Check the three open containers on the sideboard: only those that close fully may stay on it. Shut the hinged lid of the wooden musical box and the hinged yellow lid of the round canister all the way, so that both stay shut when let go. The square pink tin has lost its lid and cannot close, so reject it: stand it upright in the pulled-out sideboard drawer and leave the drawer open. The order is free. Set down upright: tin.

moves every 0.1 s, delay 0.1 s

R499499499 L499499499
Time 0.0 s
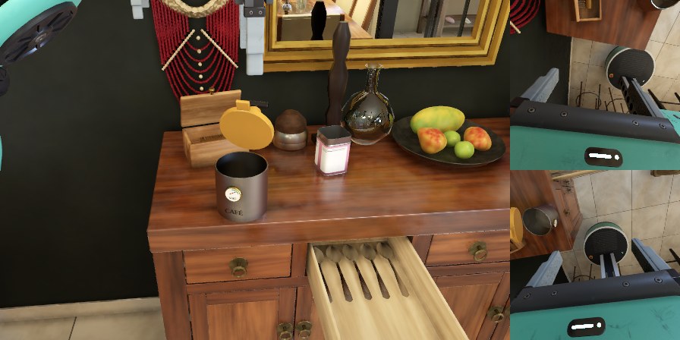C531 R500548403500600500508500400110e459507320 L438555512500600499509499400110e349522532

hold
L499500500
L498501501500499499500
R498499498 L498503503499498497500
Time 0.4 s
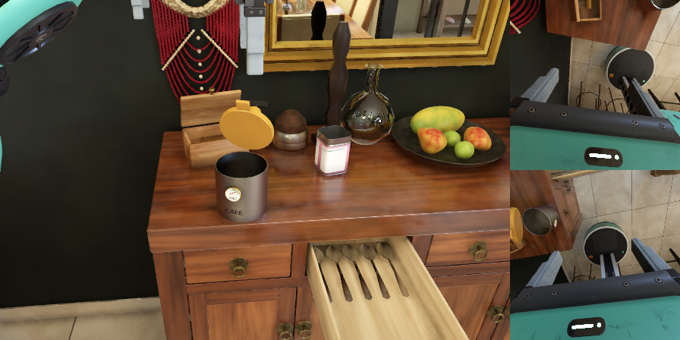C531 R500548403499600500508500400110e459507321 L438555513500600499509499400110e349522532

L499505505498497496500
L500506506498497496500
L500508507498497496500
L501510507498496496500
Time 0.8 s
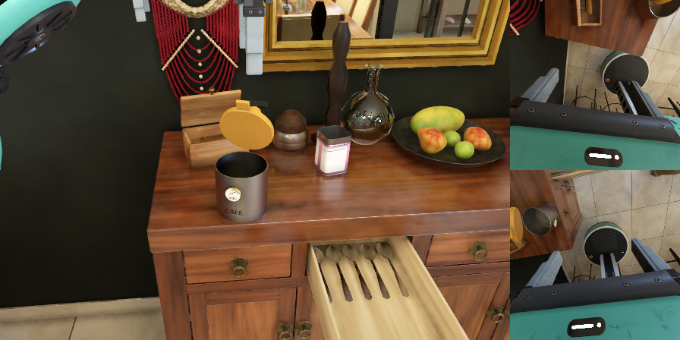C531 R500548403499600500508500400110e459507320 L438558516506600497513496401110e347528534

L503512507498496495500e498524509
L506513506497496494500e500527510
L508514505497496493500e502529510
L511515502497497493500e505530510
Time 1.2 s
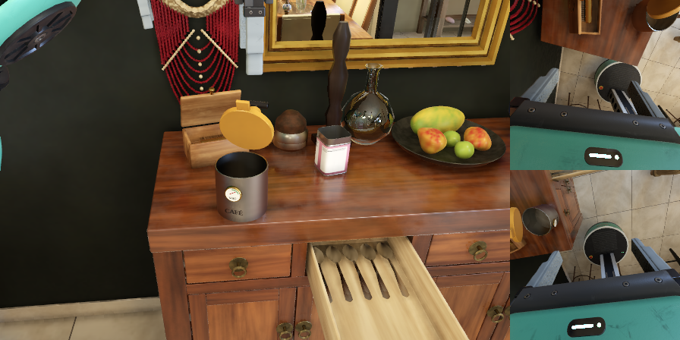C531 R500548403499600500508500400110e459507320 L441564519514599493518490402110e346538538

L514515499497497493500e509532510
L517514496497498493500e513531509
L521513493497499493500e517532509
L524512490497499493500e523530508
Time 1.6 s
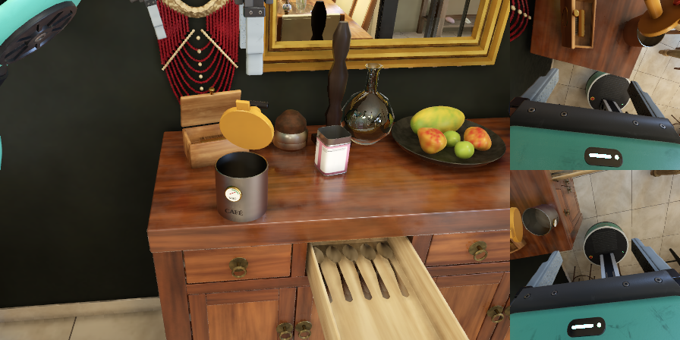C531 R500548403499600500508500400110e459507320 L448571519525596489520483404110e349551542

L526509486498500492500e526527507
L528506481499501492500e528525506
L530502477500502492500
L531499475500502492500e533518503
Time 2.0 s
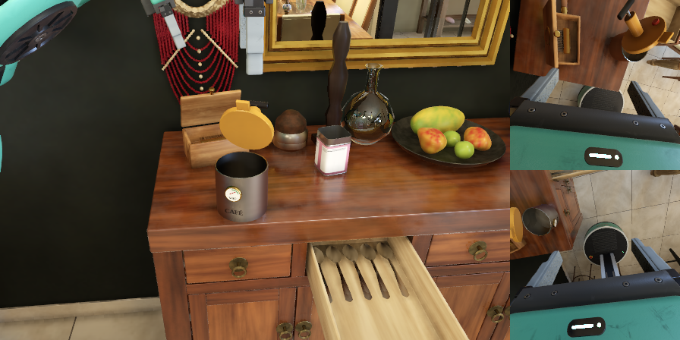C531 R500548403499600500508500400110e459507320 L460575512536592486518478404110e359563545

Re501499502 L531496472501503491500e534512501
Re500500503 L530493471502503491500e533506499
Re499501503 L529491471503502493500e537502498
Re500501504 L528493474504500496500e539498496
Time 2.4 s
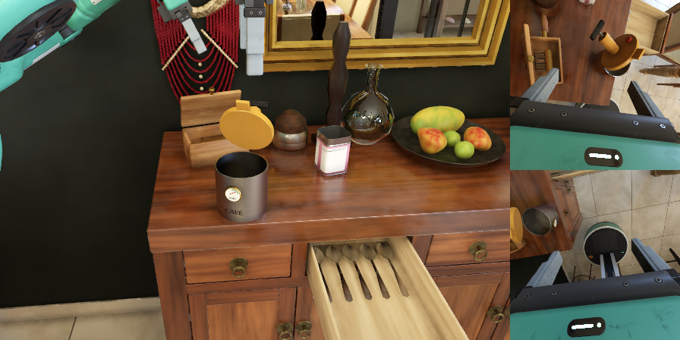C531 R500548403499600500508500400110e459506320 L474573501546588486511478403110e373568545

L527494476505498497500e537495494
Re503504502 L525492477505498497500e536492494
L522491478506498497500e532490493
L520489480507497496500e530487492
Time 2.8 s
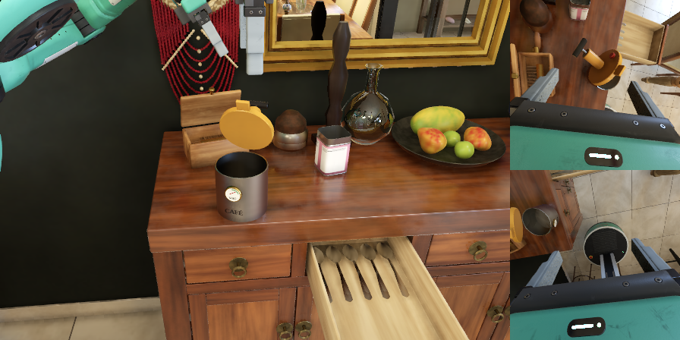C531 R500548403499600500508500400110e459506320 L486570491550586493512485402110e389566543

L517488481507497496500e526485492
L514488483506498496500e522485492
L512488485506498497500e520485492
L510489488505498497500e515485493
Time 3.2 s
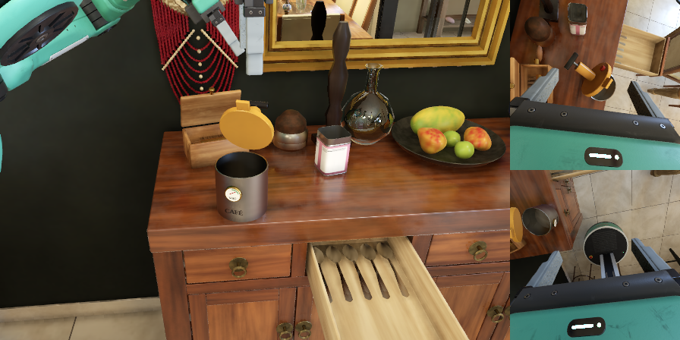C531 R500548403499600500508500400110e459507320 L494566483554584503516494401110e401560540

L508491490504499497500e512490494
L505492492503499497500e510494495
L503494494503499498500e509494495
L501496496e505495497
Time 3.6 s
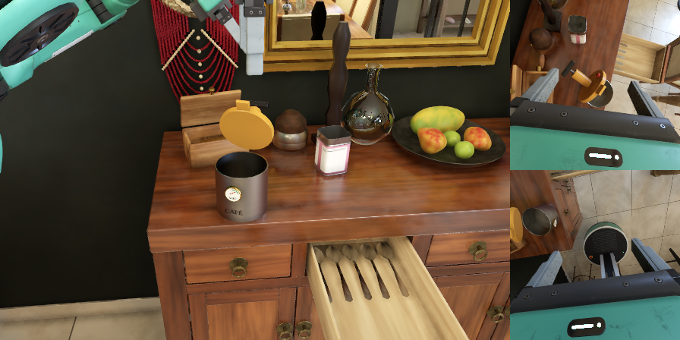C531 R500548403499600500508500400110e459507320 L497563480558581509518499402110e406555537

hold
hold
hold
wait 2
L498498497
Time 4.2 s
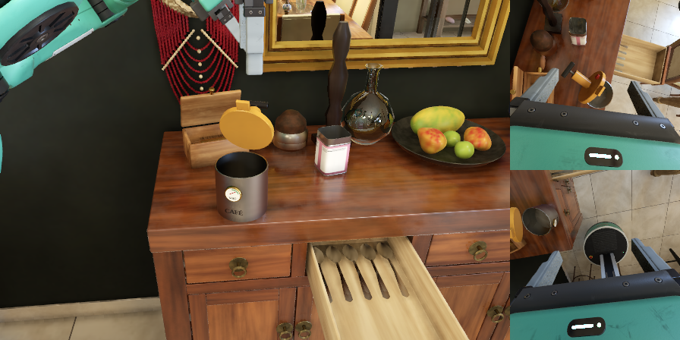C531 R500548403499600500508500400110e459507320 L497562479558581510518500402110e407553536

hold
L498498498
hold
hold
L499509498500500500460
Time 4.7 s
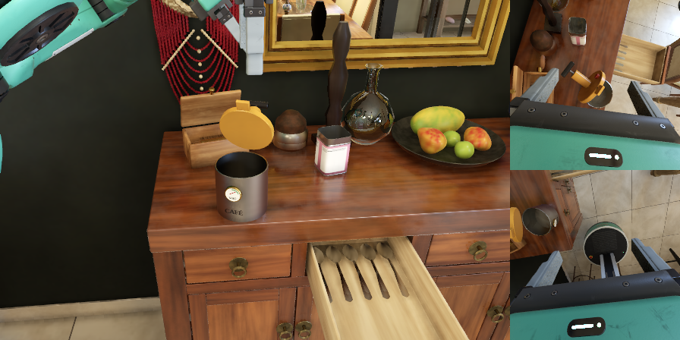C531 R500548403499600500508500400110e459507320 L497562479558581510518500402110e407553536

L499520498500500500460
L499525498500500500460
L499526498500500500460
L499527497500500500460
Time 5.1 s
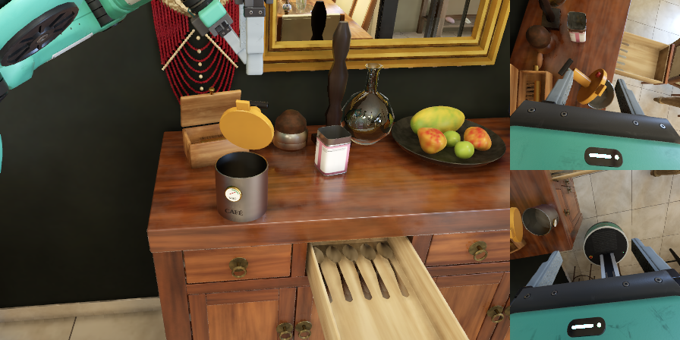C531 R500548403499600500508500400110e459507320 L497572479558581510518500402046e405557538

L499528497500500500460
L499527498500500500473
L499527499
L500530501e494507503
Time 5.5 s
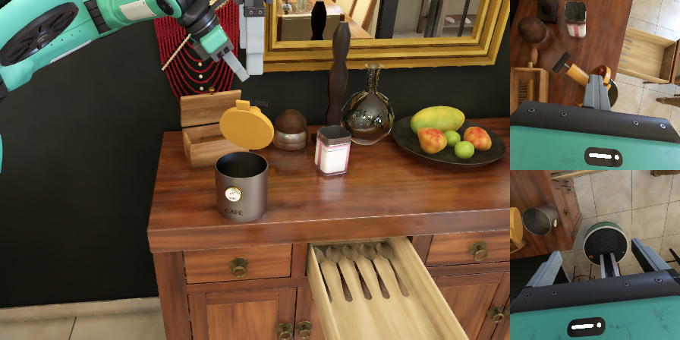C531 R500548403499600500508500400110e459507320 L497585478557581510518500402000e404562539

L500531503
L499531501
L498528496
L495520486
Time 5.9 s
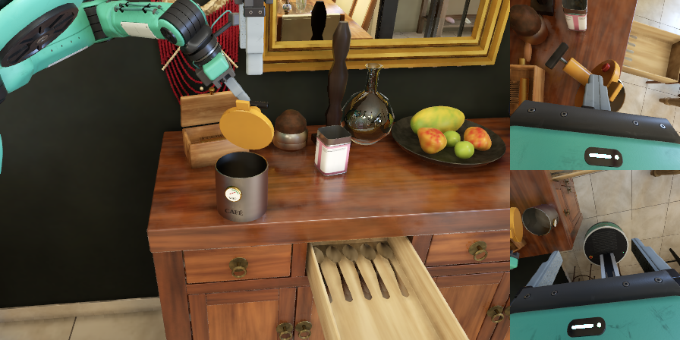C531 R500548403499600500508500400110e459507320 L498597479557581510518500402000e402564540

L492514477
L491514470
L490519468
L490525470
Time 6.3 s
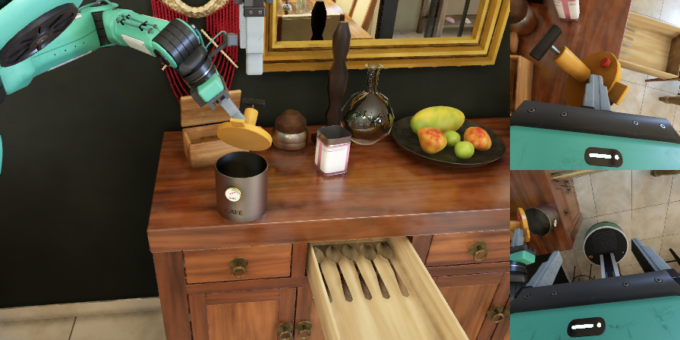C531 R500548403499600500508500400110e459507320 L495605469557581510518500402000e406567538

L491529474500500499500
L493530480e514509493
L495527487
L496521491
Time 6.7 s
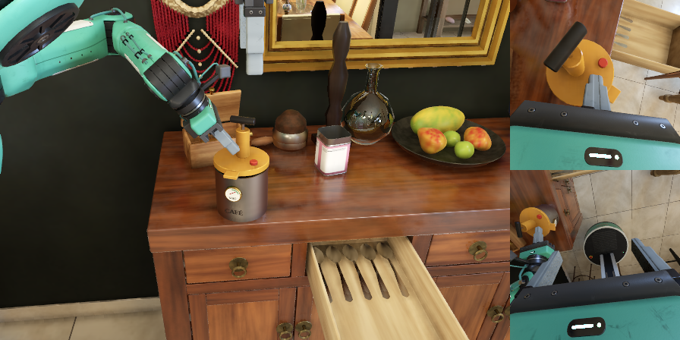C531 R500548403499600500508500400110e459507320 L492618460558581510518500402000e413571535

L497517495
L498514498
L499512499
L499510499
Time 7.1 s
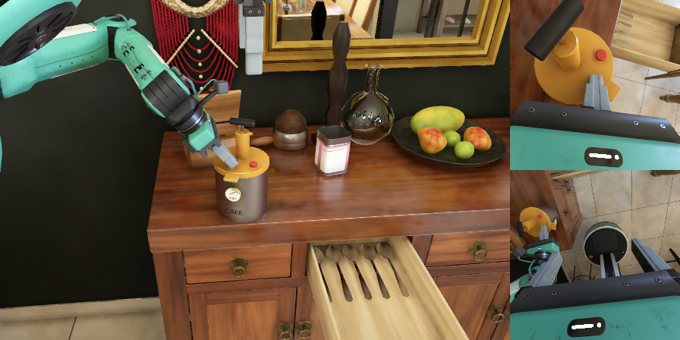C531 R500548403500600500508500400110e459507320 L491624458559580510518499402000e415574534

hold
hold
hold
L499502499
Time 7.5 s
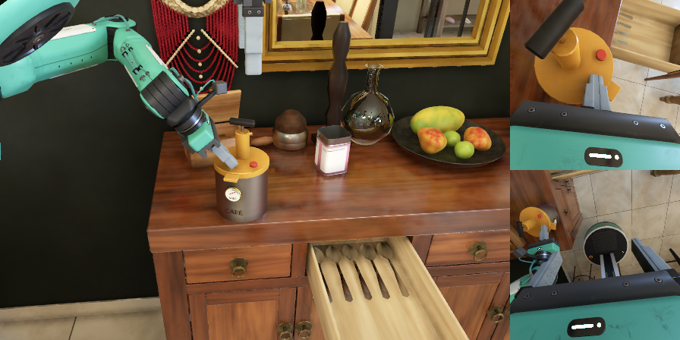C531 R500548403500600500508500400110e459507321 L491624458560580510518499402000e415575534

L498494500500500503500
L491490502501500504500
L482488507502499505500
L472487518503499507500
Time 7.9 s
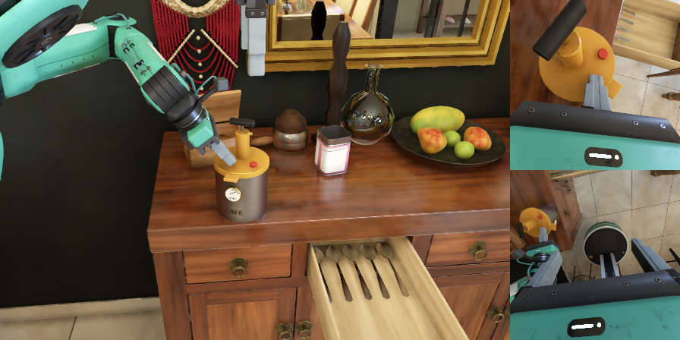C531 R501548403499600500508500400110e459507321 L489622459556582511518501402000e414574534

L467487530503498510500
L468487541504498512500e463487515
L473488546504498513500
L478488550505497513500
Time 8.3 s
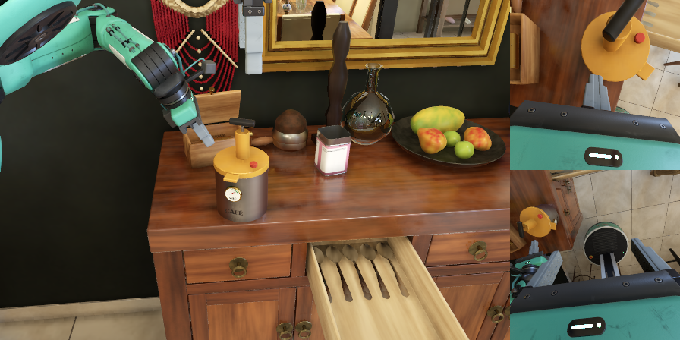C531 R500548403500600500508500400110e459507320 L476617474543589517519509402000e402569540

L482489551505497513500
L486489553505498513500
L489489553505498513500
L492489553505497513500
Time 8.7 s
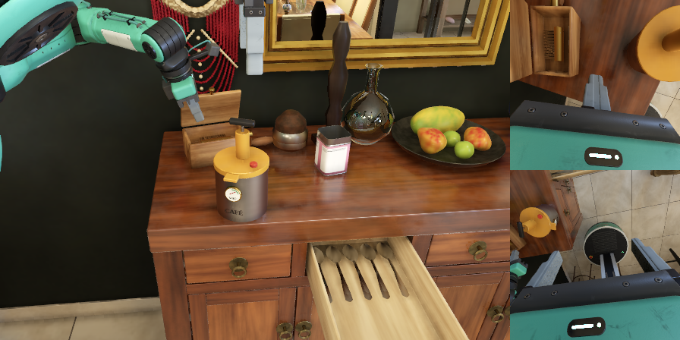C531 R500548403499600500508500400110e459507320 L469613497524594524520520404000e386567544

L495489553505497513500
L499490553505498513500
L502490552505498513500e504496499
L505489551505498512500e510495498
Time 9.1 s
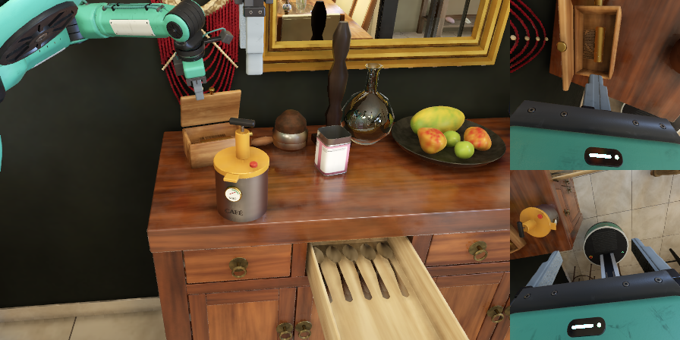C531 R500548403499600500508500400110e459507320 L468608521504595531518530406000e382567544

L507489546505498511500
L507491535504498509500
L506493523503499506500
L503496511
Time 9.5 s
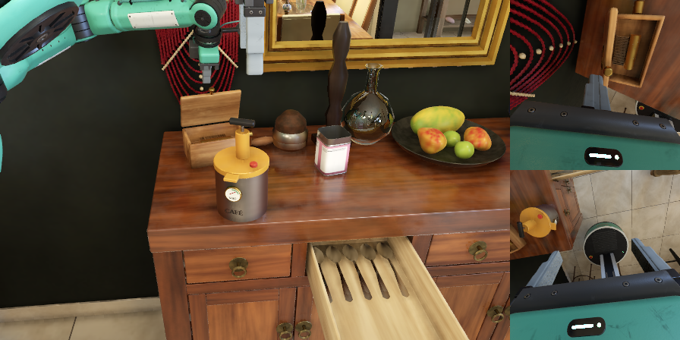C531 R500548403499600500508500400110e459507320 L471605539489593535515537408000e386565544

L501498502502500500500
hold
hold
L499499499
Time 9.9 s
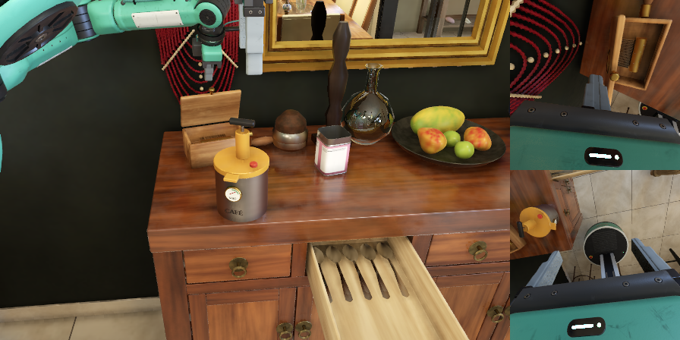C531 R500548403499600500508500400110e459507320 L471604541488592537515539409000e388565543

hold
L498504501
L498515503
L498524503
L499527500
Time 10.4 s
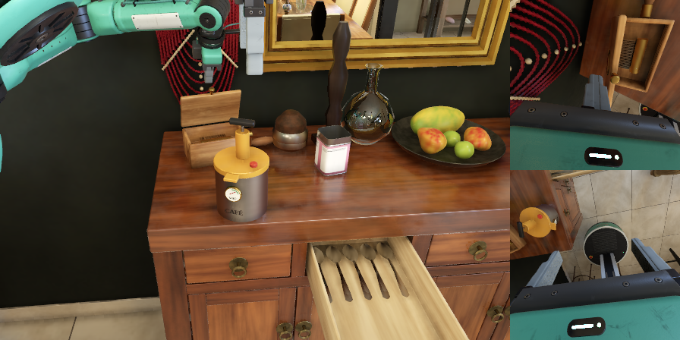C531 R500548403499600500508500400110e459507320 L471608542488592537515539409000e387566544

L502523492
L505516481
L508512473
L509515468e521501496
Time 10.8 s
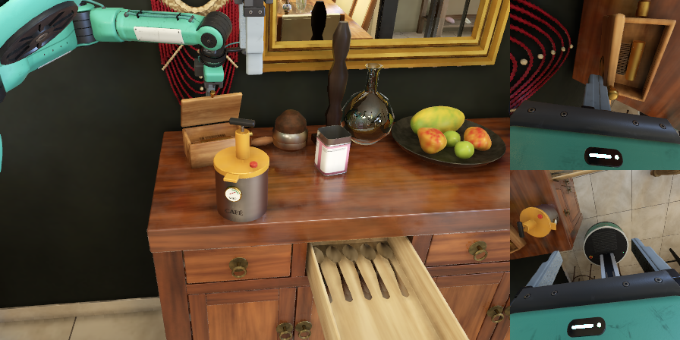C531 R500548403499600500508500400110e459507320 L472618539488592537515539409000e389568543

L509521468e522502495
L507526473e521505494
L505527480
L503523487
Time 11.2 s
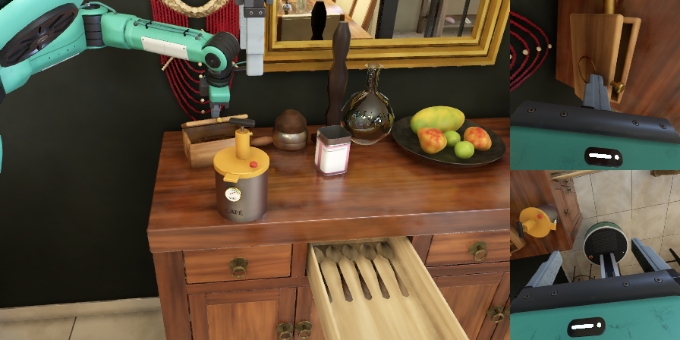C531 R500548403499600500508500400110e459507320 L476628526488592537515539409000e397569541

L501519493
L500514496
L499509497
L499503498
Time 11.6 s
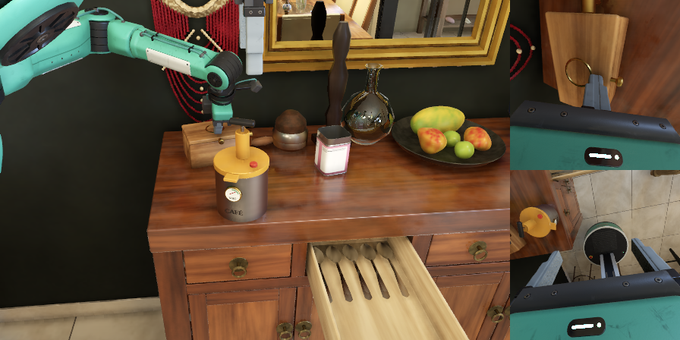C531 R500548403499600500508500400110e459507320 L477637522488592537515539409000e400572540

hold
R500500499
hold
L500498498
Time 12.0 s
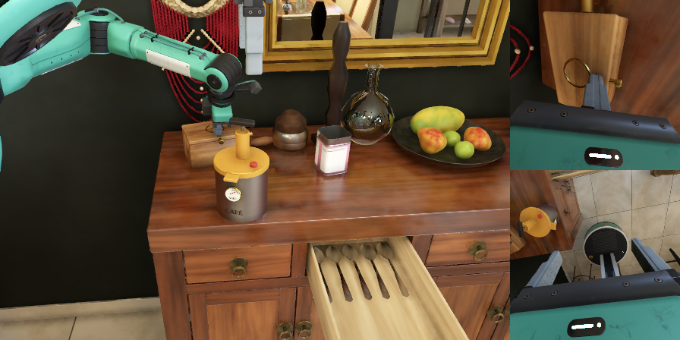C531 R500548403499600500508500400110e459507320 L477637522488592538515539409000e400572540

L500492498
L506486497499500498500
L516483496498500494500
L529483494497501491527
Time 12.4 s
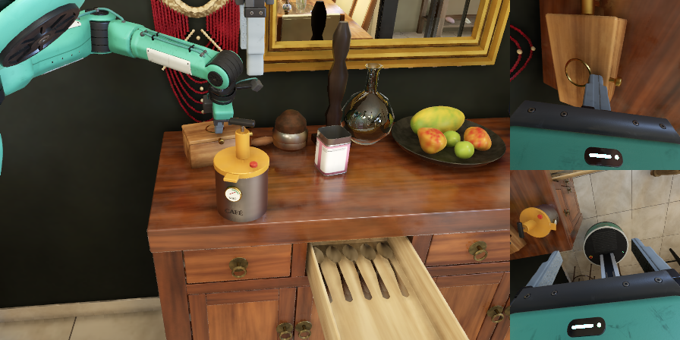C531 R500548403499600500508500400110e459507320 L479634522489592537516538409000e400572540

L542483492496501487500
L551483490495501485540e521497492
L554484490494501484530e522496491
L555484490494501484539e525497489
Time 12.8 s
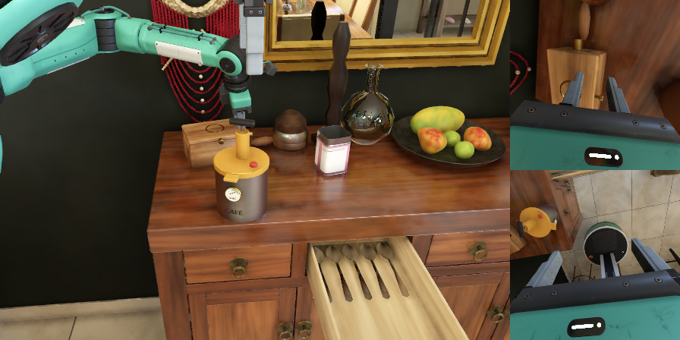C531 R500548403499600500508500400110e459507320 L496628519506595531521529407045e407571538

L556484490495501484500
L555484489495501483524
L555484489495501483500
L554484490495501484500
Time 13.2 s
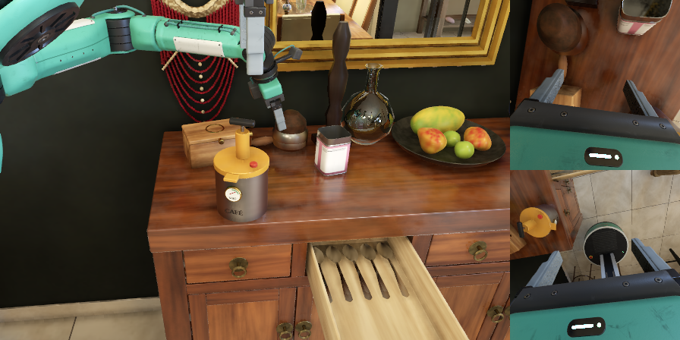C531 R500548403499600500508500400110e459507320 L523621514531593522525514404101e419571532

L551484491495501485500e524501485
L544486492496501486500
L531488493497501489500
L519492495498500493500
